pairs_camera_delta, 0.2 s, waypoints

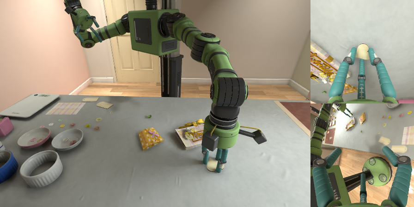R -295 -322 798, 55 81 -20, -82 48 -32, 102. L 173 171 486, 4 86 50, 25 48 -84, 34. Camera 412, -4 -86 -50

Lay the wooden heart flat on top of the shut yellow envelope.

R: position x=+0 y=+0 z=-1 | L: position x=-19 y=-22 z=+0 rotation rx=+0.1 ry=+2.2 rz=+1.3 grip=-8
